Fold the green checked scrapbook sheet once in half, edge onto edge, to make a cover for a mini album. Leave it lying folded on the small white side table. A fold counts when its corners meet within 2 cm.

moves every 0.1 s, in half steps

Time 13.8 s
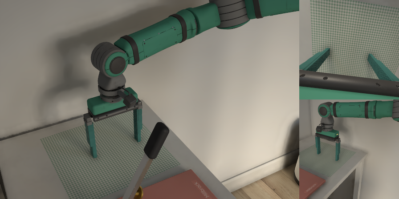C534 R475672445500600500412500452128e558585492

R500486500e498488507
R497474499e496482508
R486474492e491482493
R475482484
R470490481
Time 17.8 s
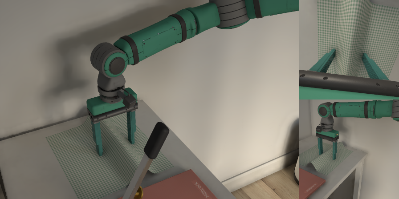C534 R475672445500600500412500452089e558584492

R504526501498500501490
R503518501501500502490
R502504499501500502490
R502498499498500501490
R502496499
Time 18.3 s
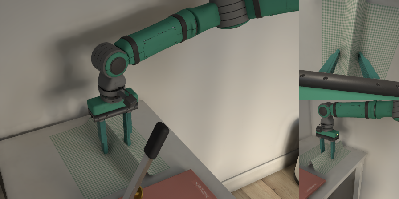C534 R475672445500600500412500452061e558585493

R500496500500500500534
R500500500
R500504500500500500540
R500502500500500500534
hold
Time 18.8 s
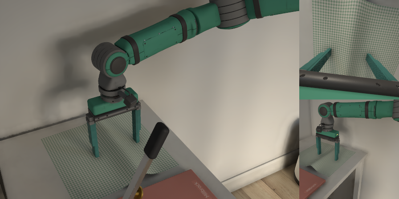C534 R475672445500600500412500452128e558585493

hold
R500492500
R500480500
R492474496e494480500
R479478490
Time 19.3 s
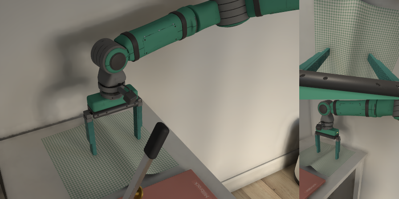C534 R475669444500600500412500452128e558583493

R473486484
R470496483
R476502486
hold
hold
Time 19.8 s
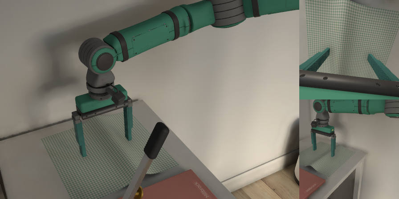C534 R469667441500600500412500452128e553581486

hold
hold
R498516501
R498532501
R500538500
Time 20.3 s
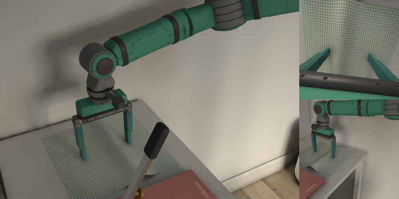C534 R468672441500600500412500452128e554583485

R500534500
R500526500
R502528499501500502495
hold
R502526499
hold
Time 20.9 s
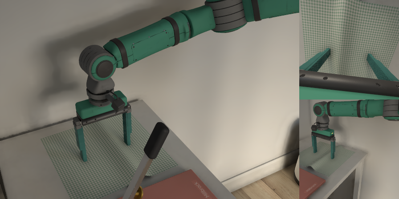C534 R468672441500600500412500452123e554584484

R502526499498500501490
R502528499e502506499
R502528499502500499492
R502526499506500493500
R504520501509500484492
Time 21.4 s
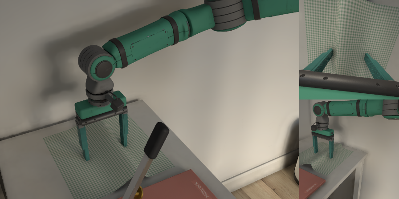C534 R468672441501600501412501452105e553583482

R504518501513500476500
R510518503514500476490
R510522503512500481490
R512526504508500486490
R515528505507500489490
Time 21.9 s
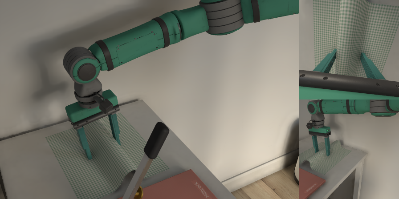C534 R466671440510599506413512452078e548580470

R515528505507500489490
R515528505507500489490
R515526505505500490497
hold
R515524507507500489493
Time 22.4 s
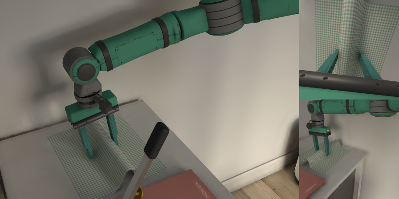C534 R466671440510599506413512452066e548580470

R515510507
R515496505505500492490
R511492502
hold
R502496499
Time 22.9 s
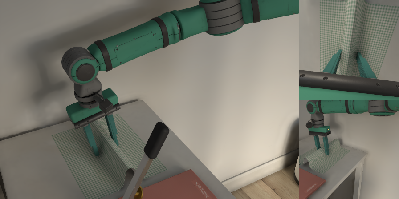C534 R468670441514599508413516453050e547579469

hold
hold
hold
R500500500500500500490
R501500502499500498490
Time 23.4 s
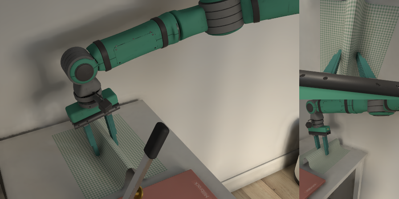C534 R468669441514599508414517453040e547579468

R501498502499500498490
R500496500500500500490
R500488500499500503490
R501478502496502508490
R501472502493500511490
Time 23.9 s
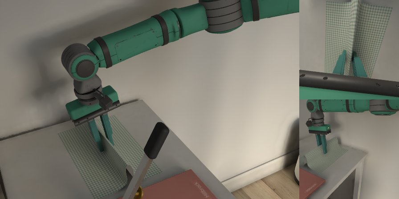C534 R468667441512599507413514453020e548579472

R501470502492500514490
R500468500491500516491
R500464500490500514495
R500464500493500509495
R500466500e502482518
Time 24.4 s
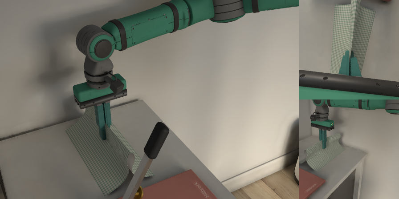C534 R469658441500600500412500452002e553578487

R500480500
hold
R500500500
hold
R500496500
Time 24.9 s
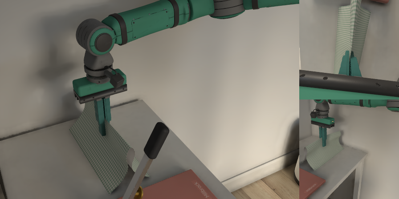C534 R468655441500600500412500452002e553576488

R500484500498500505500
R500468500493500511500
R499458503490500519500
R499456504486500524500
R498458505483500530500e550510578
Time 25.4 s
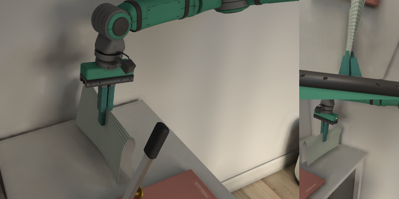C534 R468646442484598492414482453002e559576499

R497462503480500533500
R497468503480500533500
R496474506480500533500
R498484505480500533500
R496490506478500534500e572558544
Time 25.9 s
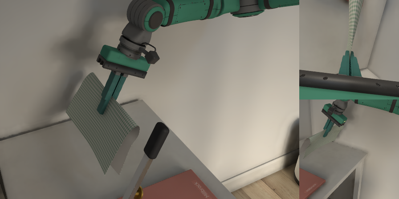C534 R467639443454586476425448459002e576586516

R496498506479498535500e574566535
R496506506481498535500e577576523
R498516505480500533500e579584512
R498522507480500533500e579586501
R506534511484500527500e579580495
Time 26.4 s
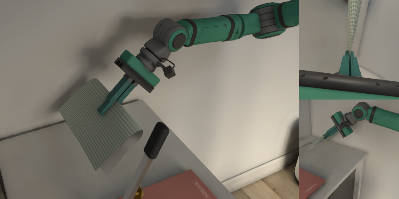C534 R467642444431562462446422470002e597606521

R519550517490500519500e572566493
R534560524497500503500e556540503
R545566530507500489500e536512512
R548566532513500478500e511486517
R547560530519500470518e485468518
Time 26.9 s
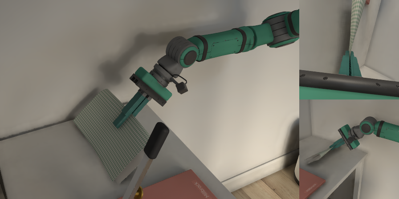C534 R477659451435567465441426468002e609614522

R541550525521500465500e464456513
R535540519520500463523e450450508
R524526514519500465500e441448500
R517516511518500468512e433448492
R514510508518500468500e431448487
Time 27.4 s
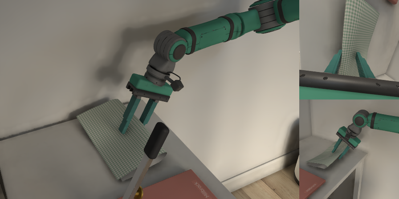C534 R485667455460589478422454457045e597602523

R513510506518500468516e431452480
R515510507518500468500e433454473
R516510509520500467517e433458467
R517512511520500467500e437462461
R517512511519500470510e443468459
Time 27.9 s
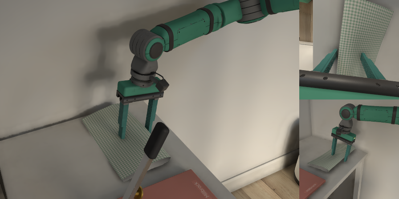C534 R489670458489599494413487452088e579590516

R516510509514500476500e455478465
R512504504510500481500
R506482504
R503458501
R501438502502500499500e493466509
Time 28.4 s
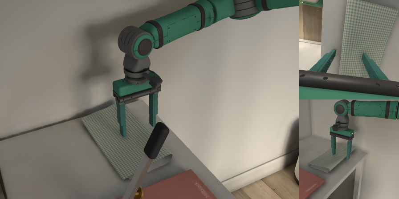C534 R491665459500600500412500452088e572585512

R499430498e491460510
R500452500
R500484500
hold
hold
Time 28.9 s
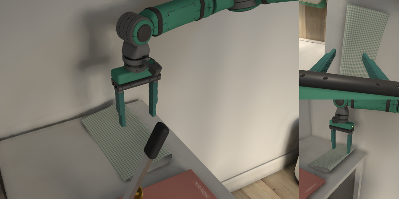C534 R491657459500600501412500452088e571580513

hold
hold
R516498475498500501460
R533496450498500501460
R544498433500500500460e495506491
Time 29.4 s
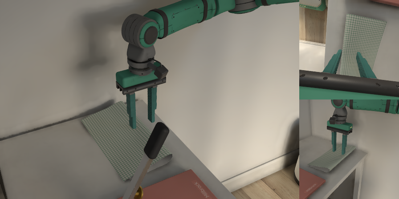C534 R495657451500600500412500452048e571581513

R546500428499500498460e491506486
R548506427499500498460e491514482
R547514430e493520481
R535522445e496520482
R525530463e499522485
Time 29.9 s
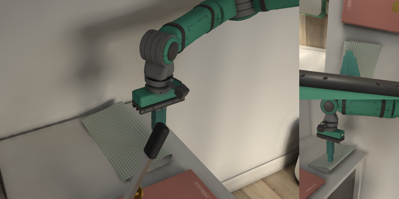C534 R506660434500600500412500452000e569585508

R515538484e506522493
R510540498e511522500
R508538505e512520504
R509534507e513518506
R508528505e510514505
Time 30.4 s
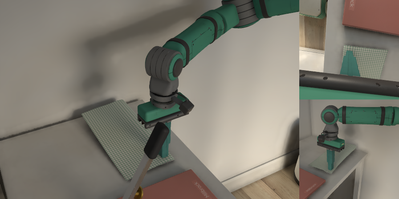C534 R509670434500600500412500452000e571590508

R508522504
R503514501
R501502502
R496482508500502500500
R490456519501502502500
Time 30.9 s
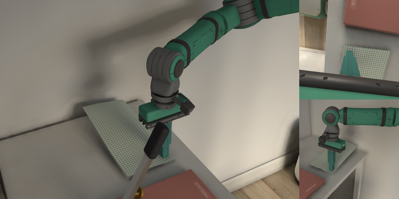C534 R509669435500600500412500453000e572591508

R476440539503500501500e497460520
R463440561e498452524
R451450575503500501500e503458525
R447462583e506466521
R444474586503500501500e504472518
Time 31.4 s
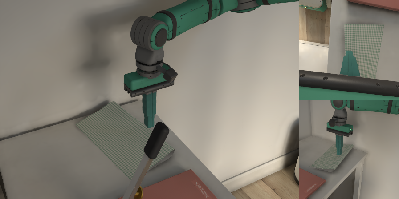C534 R498656454499600502412500453000e572581514

R445482588503500501500e503476514
R444490586503500503500e501480508
R443496589503500503500e498484505
R443504589503500503500e496488499
R446510586505500502500e492492495
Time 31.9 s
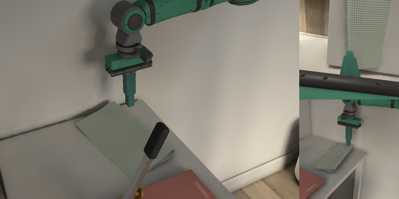C534 R483655478498600504412500453000e572576516

R456520567e492500490
R468526548e494506489
R484518525
R495506508
hold
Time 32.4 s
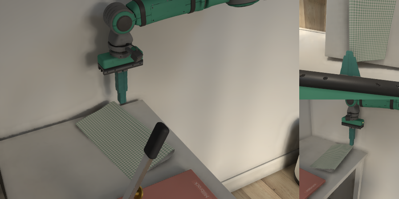C534 R478659487497600505412500452000e571576514

hold
hold
R493506494503492503500
R487510488506484504500
R483512483508482505500
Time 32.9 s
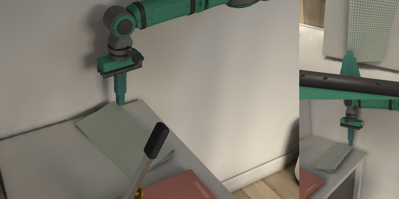C534 R476661485495600508416500446000e570577513

R484514487508484505500
R493526492503490503500
R503536501
R509538507
R510532509e508512505
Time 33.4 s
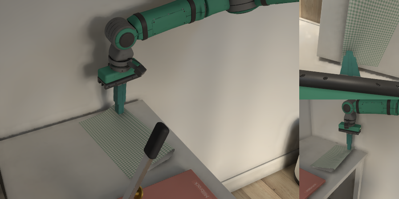C534 R476668484492599510419500441000e570580512

R509528507
R505524502
R503514501
hold
hold
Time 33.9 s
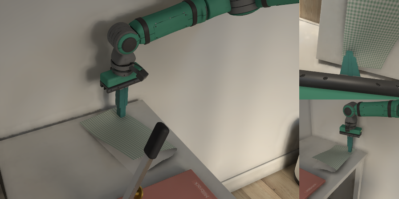C534 R477672485492599510419499441000e571582512

R501506502502500499500
hold
hold
R504482499499500498500
R507456495
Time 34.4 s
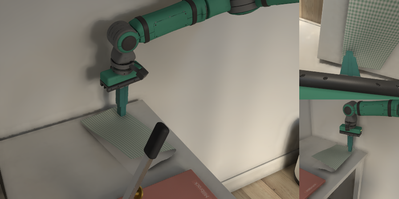C534 R477669485493599510419500441000e571582512

R513428484497500497500e502464518
R524418472494500496540e504458522
R533416462494500496540e506462521
R542426451494500496540e507470519
R549436442494500496540e507476514
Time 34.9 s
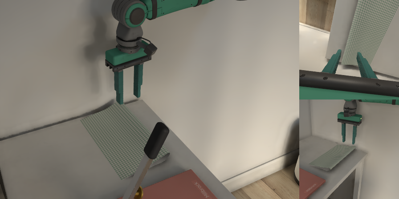C534 R485649475495600505419499441067e573572518

R554446438494500496540e506482511
R559454434496500495540e503488508
R558462432495500493536e501494502
R548472444494500496500e500498500
R536482459496500495500
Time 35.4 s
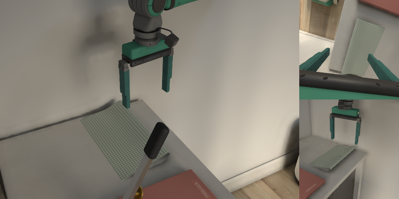C534 R499638458498600501419499441128e574569520

R520492478
hold
hold
R500500500
hold
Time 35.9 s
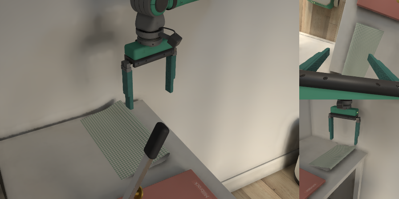C534 R500638456500600501419500441128e574569519

hold
hold
hold
hold
hold
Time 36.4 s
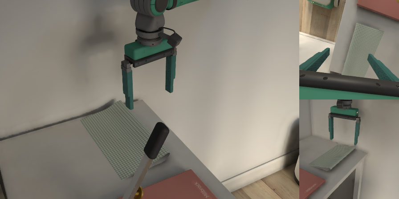C534 R500638456500600501419500441128e574569519

done
